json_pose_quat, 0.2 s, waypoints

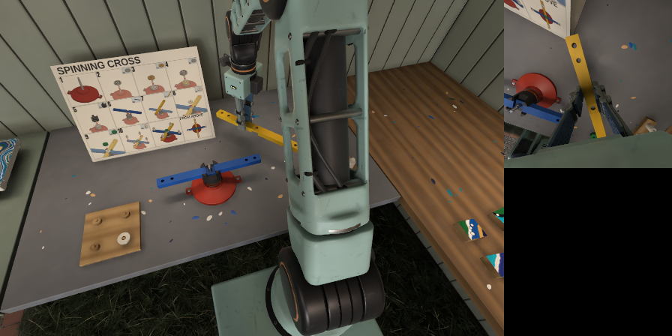R 544 -21 122, 0 1 -100, 66 -75 0, 23. Base. Camera -9 114 647, 57 -16 -81, -28 -96 0
{"arm": {"position": [0.544, -0.021, 0.122], "rotation": [0.003, -0.935, -0.354, -0.001], "gripper": 0.023}, "base": [0.000, 0.000, 0.000]}

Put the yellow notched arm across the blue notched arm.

{"arm": {"position": [0.525, 0.011, 0.132], "rotation": [0.004, -0.960, -0.280, 0.001], "gripper": 0.013}}
